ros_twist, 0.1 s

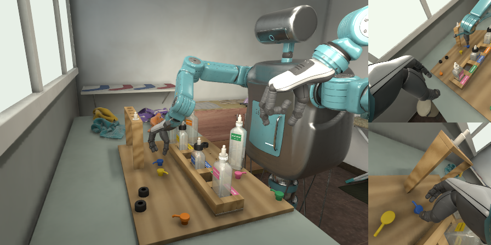R 554 -94 80, 0 0 -100, 53 -85 0, 37, tips 15 21 124, 24 73 126, 7 73 125. L 386 347 312, -6 -20 -98, -95 30 0, 25, tips 15 -19 124, 15 -74 125, 7 -44 74. Base. Camera 749 745 447, -32 -90 -28, -94 33 2

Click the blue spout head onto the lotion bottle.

right_twist: {linear: {x: 0.001, y: -0.001, z: -0.007}, angular: {x: 0.00, y: 0.00, z: 0.00}}
right_gripper: {position: 0.038}
right_thumb: {thumb_x: 0.000, thumb_y: 0.000, thumb_z: 0.000}
right_index: {index_x: 0.000, index_y: 0.000, index_z: 0.000}
right_middle: {middle_x: 0.000, middle_y: 0.000, middle_z: 0.000}
left_twist: {linear: {x: 0.000, y: 0.000, z: 0.000}, angular: {x: 0.00, y: 0.00, z: 0.00}}
left_gripper: {position: 0.025}
left_thumb: {thumb_x: 0.000, thumb_y: 0.000, thumb_z: 0.000}
left_index: {index_x: 0.000, index_y: 0.000, index_z: 0.000}
left_middle: {middle_x: 0.000, middle_y: 0.000, middle_z: 0.000}
cmd_vel: {linear: {x: 0.000, y: 0.000}, angular: {z: 0.00}}
